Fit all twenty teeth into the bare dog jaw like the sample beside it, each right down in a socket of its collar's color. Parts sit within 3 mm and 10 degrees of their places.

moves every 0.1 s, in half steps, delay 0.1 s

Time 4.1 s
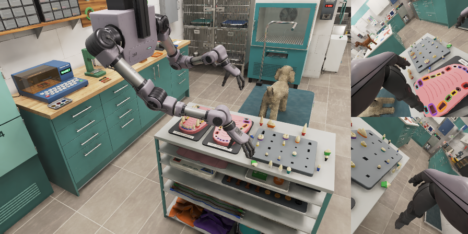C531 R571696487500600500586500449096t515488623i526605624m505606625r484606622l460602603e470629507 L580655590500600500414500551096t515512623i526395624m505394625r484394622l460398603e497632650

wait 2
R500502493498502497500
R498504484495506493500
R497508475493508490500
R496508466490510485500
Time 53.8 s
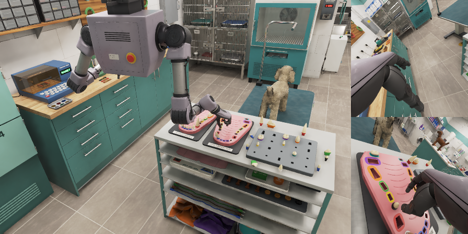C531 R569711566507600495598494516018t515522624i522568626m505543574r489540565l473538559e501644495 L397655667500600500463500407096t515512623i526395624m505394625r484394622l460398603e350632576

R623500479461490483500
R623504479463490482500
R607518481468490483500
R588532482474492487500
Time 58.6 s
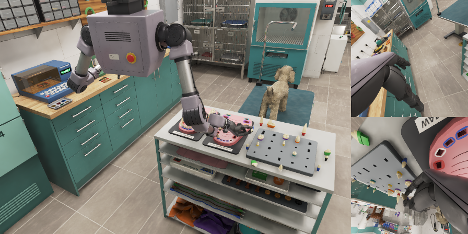C531 R598701538599484498516596522003t515533625i521557626m505545566r488542559l472539554e513639482 L397655667500600500463500407096t515512623i526395624m505394625r484394622l460398603e350632576

R476498500447462491500
R473500500447464491500
R473500500449464490500
R470504499447462488500
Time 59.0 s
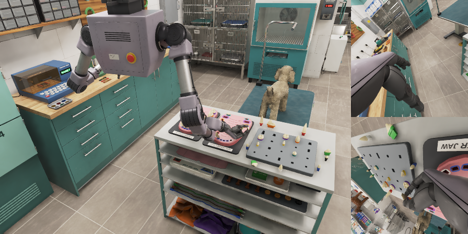C531 R592700539593483532522597487003t515533625i521557626m505545566r488542559l472539554e510637477 L397655667500600500463500407096t515512623i526395624m505394625r484394622l460398603e350632576

R468506500449462487500
R464506501447462488500
R463508499447462488500
R462510498449462487500
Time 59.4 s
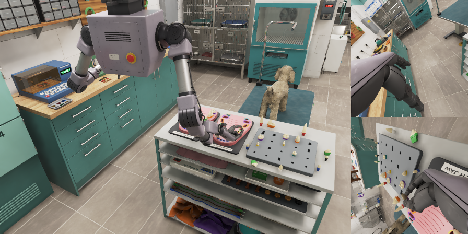C531 R584702540579495562537584460003t515533625i521557626m505545566r488542559l472539554e508634472 L397655667500600500463500407096t515512623i526395624m505394625r484394622l460398603e350632576

R459510497449462487500
R458512496451462486500
R457514494450460484500
R456514490450460484500
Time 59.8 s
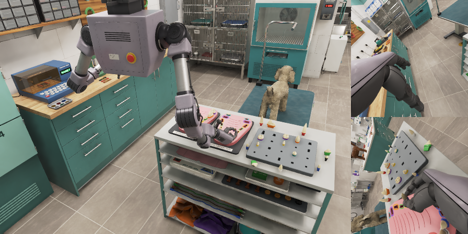C531 R574705540558516580559559446003t515533625i521557626m505545566r488542559l472539554e505631467 L397655667500600500463500407096t515512623i526395624m505394625r484394622l460398603e350632576

R456514490452460485500
R457516489455462485500
R460516489459466487500
R473518492474478491500
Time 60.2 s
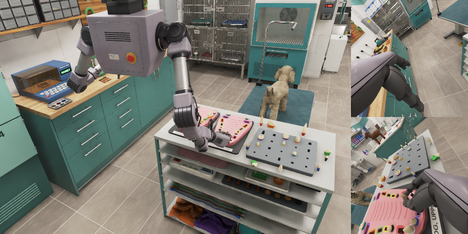C531 R563710538537540584580532449003t515533625i521557626m505545566r488542559l472539554e503628462 L397655667500600500463500407096t515512623i526395624m505394625r484394622l460398603e350632576

R486518498487488495500
R494512499494494499500
hold
hold
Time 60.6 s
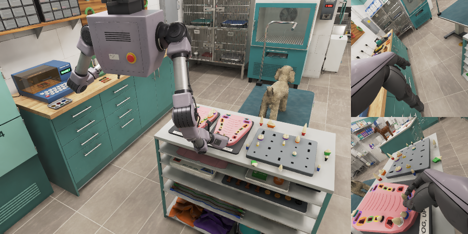C531 R560713537531547582585525454003t515533625i521557626m505545566r488542559l472539554e502627462 L397655667500600500463500407096t515512623i526395624m505394625r484394622l460398603e350632576

hold
Rt501506498m500499501
hold
hold
R501500502493504497500
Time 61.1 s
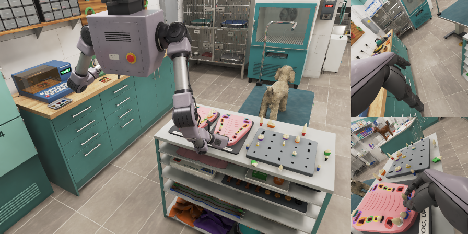C531 R560713537531547583585525454002t515533624i521557626m505544567r488542559l472539554e502627462 L397655667500600500463500407096t515512623i526395624m505394625r484394622l460398603e350632576

R500500503487506495500
R498504504487508495500
R500506503488508496500
R498512501
